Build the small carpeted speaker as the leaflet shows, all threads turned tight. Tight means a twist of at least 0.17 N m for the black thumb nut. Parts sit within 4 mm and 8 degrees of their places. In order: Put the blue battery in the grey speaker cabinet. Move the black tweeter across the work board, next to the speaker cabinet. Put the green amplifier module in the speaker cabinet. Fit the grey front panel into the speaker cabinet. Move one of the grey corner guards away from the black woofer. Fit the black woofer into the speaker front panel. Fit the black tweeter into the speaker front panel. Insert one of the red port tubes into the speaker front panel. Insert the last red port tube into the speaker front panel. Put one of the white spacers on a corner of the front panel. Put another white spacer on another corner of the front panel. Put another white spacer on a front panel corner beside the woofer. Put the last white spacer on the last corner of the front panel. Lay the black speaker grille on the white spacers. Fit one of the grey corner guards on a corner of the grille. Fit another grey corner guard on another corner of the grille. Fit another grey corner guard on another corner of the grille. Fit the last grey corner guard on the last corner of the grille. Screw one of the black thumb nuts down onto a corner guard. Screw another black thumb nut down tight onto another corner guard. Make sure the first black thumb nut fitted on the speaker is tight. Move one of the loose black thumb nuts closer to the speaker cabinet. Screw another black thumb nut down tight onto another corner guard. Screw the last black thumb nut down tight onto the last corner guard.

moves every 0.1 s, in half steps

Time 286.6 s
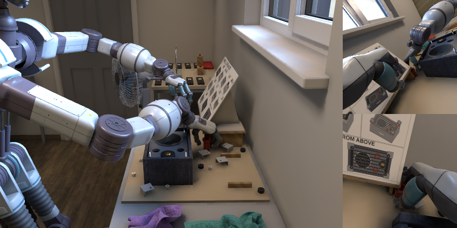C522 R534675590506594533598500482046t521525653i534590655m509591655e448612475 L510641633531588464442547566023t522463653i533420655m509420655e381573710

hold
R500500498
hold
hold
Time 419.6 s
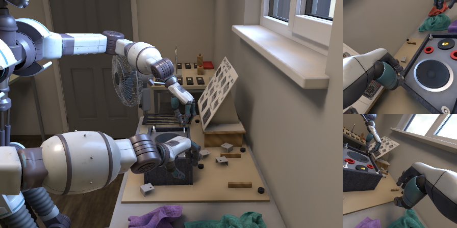C522 R507641478532588534560453565040t521527653i533588655m509588655e383582381 L508645588500600499414501551002t521455653i535431655m509435653e416573691

L502506500
L502508500
hold
hold
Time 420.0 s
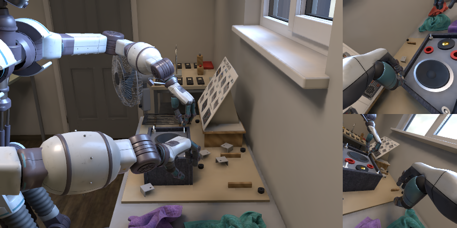C522 R507641478532588534560453565040t521527653i533588655m509588655e383582381 L508646588500600499414501551002t521455653i534431655m509435653e416573691

L502502500
L502498500
L500498502
L497500503
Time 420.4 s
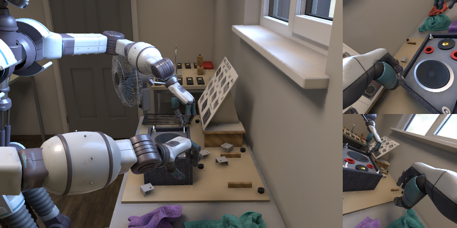C522 R507641478532588534560453565040t521527653i533588655m509588655e383582381 L508645588500600499414500551002t521455653i534431655m509435654e416573691

hold
L500502502
L502504500
L502506500
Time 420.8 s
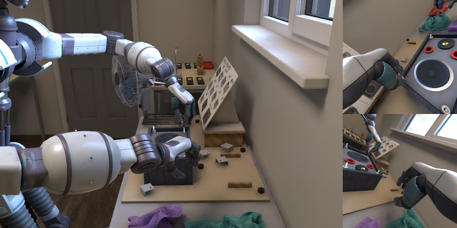C522 R507641478532588534560453565040t521527653i533588655m509588655e383582381 L508645588500600499414500551002t521455653i534431655m509435654e416573691

L502506500
L502508500
hold
hold
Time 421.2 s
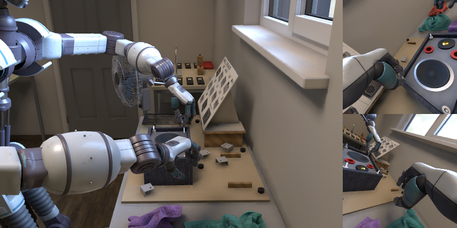C522 R507641478532588534560453565040t521527653i533588655m509588655e383582381 L508645588500600499414501551002t521455653i534431655m509435653e416573691

hold
L502502500
L502498500
L500498498
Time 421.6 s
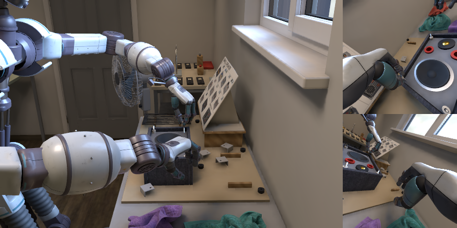C522 R507641478532588534560453565040t521527653i533588655m509588655e383582381 L508645588500600499414500551002t521455653i534431655m509435653e416573691

L499500496
hold
L500502498
L502504499
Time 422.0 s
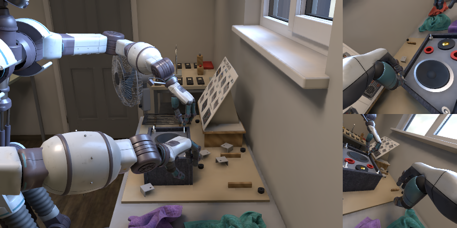C522 R507641478532588534560453565040t521527653i533588655m509588655e383582381 L508645588500600499414500551002t521455653i534431655m509435654e416573691

L502506499
L502506500
hold
L500502500
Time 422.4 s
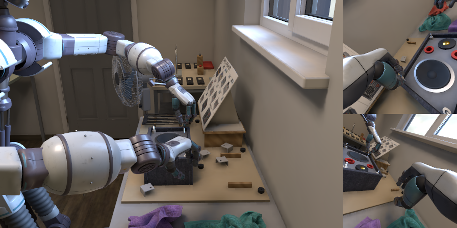C522 R507641478532588534560453565040t521527653i533588655m509588655e383582381 L508646588500600499414500551002t521455653i534431655m509435654e416574691

L500502500
Lt501492498m500498501
hold
hold
L500516500
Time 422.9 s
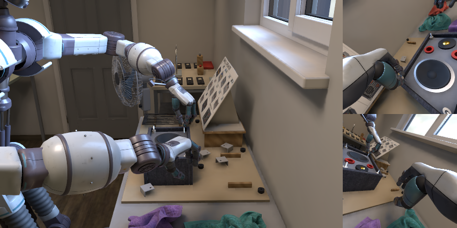C522 R507641478532588534560453565040t521527653i533588655m509588655e383582381 L508646588500600499414500551002t520455653i534431655m509434654e416574691

L500528500
L500524502
hold
hold
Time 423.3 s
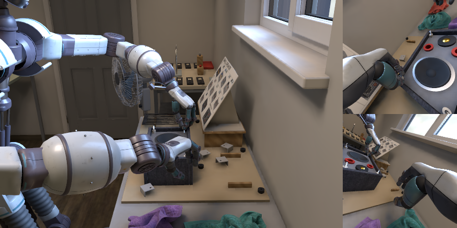C522 R507641478532588534560453565040t521527653i533588655m509588655e383582381 L508650588500600499414500551002t520455653i534431655m509434654e416576690

hold
Lt502495499i499506498m500499500
Lt501498499i500502499m500499500
Lt500501500i500499500
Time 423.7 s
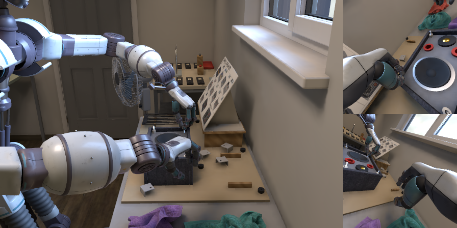C522 R507641478532588534560453565040t521527653i533588655m509588655e383582381 L508650588500600499414500551003t520455653i535430655m508434653e416576690

hold
Lt500501500i499499500m500498500
Lt500502500
Lt500504500i499498499m500496500
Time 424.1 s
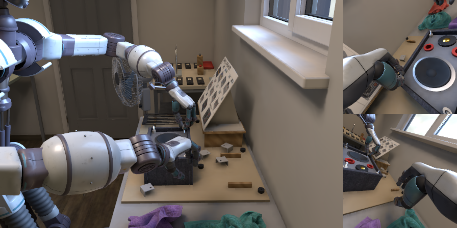C522 R507641478532588534560453565040t521527653i533588655m509588655e383582381 L508650588500600499414500551006t521456652i534427655m508432654e416576690

Lt500509500i499493499m500490500
Lt500511501i500492499m500487501
Lt500511501i500494500m501491501
L500498500t500509501i500498501m501497501
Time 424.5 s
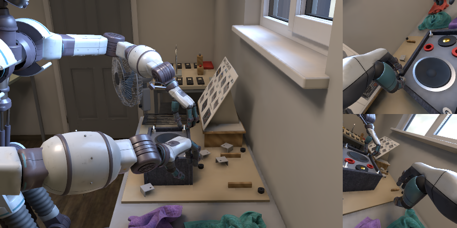C522 R507641478532588534560453565040t521527653i533588655m509588655e383582381 L508650588500600499414500551024t521465653i533420654m509420654e416576690

L498484500e500486500
L500468500t501504501i500501500m500501500e500480502
L502454500t501497500i500501500e499478504
L498460500t500494500e499484504
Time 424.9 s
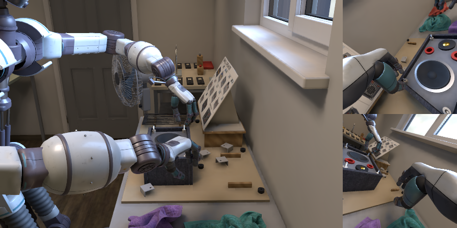C522 R507641478532588534560453565040t521527653i533588655m509588655e383582381 L508644588500600499414500551027t521468653i533421655m509420655e416572691

L500470500t500494500
L500484500
hold
L500500500
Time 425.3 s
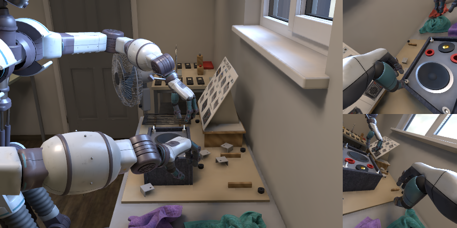C522 R507641478532588534560453565040t521527653i533588655m509588655e383582381 L508640588500600499414500551022t521463654i533421655m509420655e416571691

hold
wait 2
Lt500505501i500493502m499505497
Lt499520502i497476503m498518482
Lt499537501i493461501m498525461
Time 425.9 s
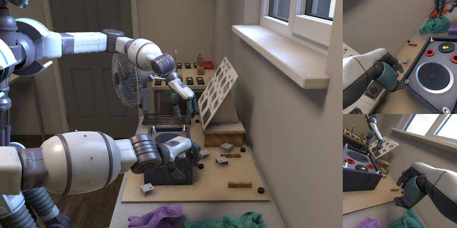C522 R507641478532588534560453565040t521527653i533588655m509588655e383582381 L508640588500600499414500551029t521470655i533411657m508428649e416571691

Lt500542498i489461496m500516452
Lt501532496i493474494m501504462
Li495489496m501500479
Lm501501491
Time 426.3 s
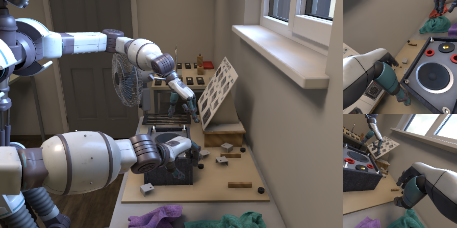C522 R507641478532588534560453565040t521527653i533588655m509588655e383582381 L508640588500600499414500551082t521512652i523376655m508444597e416571691

hold
L499502504t500499500i499502500
L495506521500504500500t500495501i500506500m500500499
L490512541500508500500t500492501i500508500
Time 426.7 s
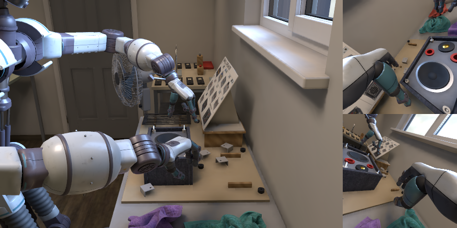C522 R507641478532588534560453565040t521527653i533588655m509588655e383582381 L508641589500600499415500552079t522512652i522379655m509446593e415571692

L487516559500512500500t500490501i500509499
L484518566500516500500t500490500i500509499
L482520572500520500500t500490500i500510500
L483522576500524500500t500489500i500510496e451492531
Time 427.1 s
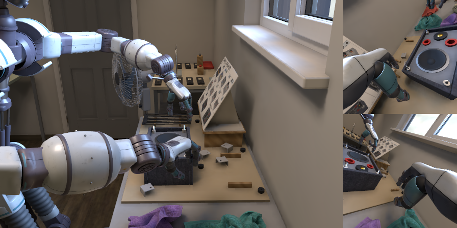C522 R507641478532588534560453565040t521527653i533588655m509588655e383582381 L504644603500600500421500561060t522499653i522391654m509445593e405571699

L482524580500526502500t500489500i501510490
L482522582500528502500t500490497i502510486
L482524582502530500500t501490490i503509485
L482524582502532500500t502489483i502509491
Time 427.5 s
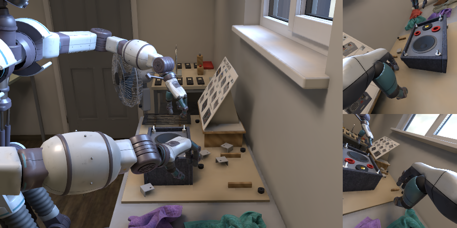C522 R507641478532588534560453565040t521527653i533588655m509588655e383582381 L500649620500600500435500576038t522485650i524406640m509445593e395571704

L482524580500532502500t502491484i501509496
L482524580500532502500t501492489i501509499
L482524582502534500500t500492496e479504509
L480524582502534500500t500491499e486502507
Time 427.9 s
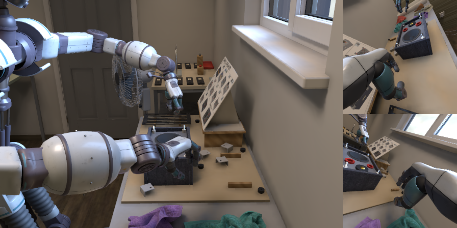C522 R507641478532588534560453565040t521527653i533588655m509588655e383582381 L496654637500600500455500589022t524473634i526417635m509445593e389573707

L480524580500532500500t500493500e491504504
L482524580501532502500t500500499i500505499m500500499
L482524582501530502500t500503500i499500500m500501500
L482526580502530500500t500499500i500499500m500500501
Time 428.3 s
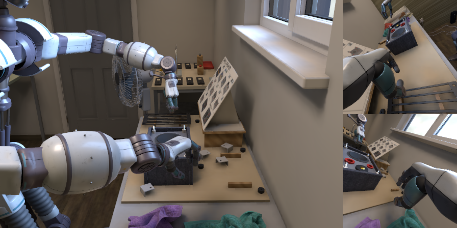C522 R507641478532588534560453565040t521527653i533588655m509588655e383582381 L492659654500600499477501597016t524469633i526420635m509446592e387574708

L480526580502526500500t500497499i500501499m499500500
L483520576502522500500t501492497i502508497m500500497
L483520568501518502500t500499500i500499500m500499500
L486518558501516502500t500500501m500500501e505500497
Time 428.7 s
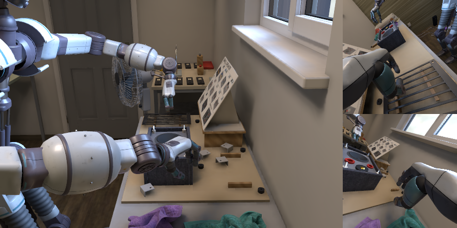C522 R507641478532588534560453565040t521527653i533588655m509588655e383582381 L488663670500600499494501600009t525464632i527423633m508446591e386576708

L490516547502512500500
L493510537502508500500
L494506523
L498502510502502500500
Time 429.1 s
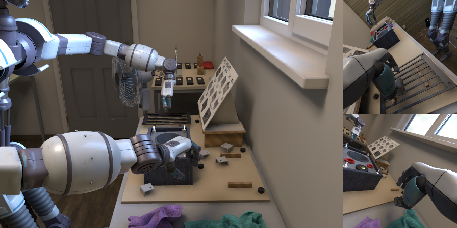C522 R507641478532588534560453565040t521527653i533588655m509588655e383582381 L486666678500600500500500600013t524466633i526418635m508446593e387576707

L500500502
hold
hold
L498520500
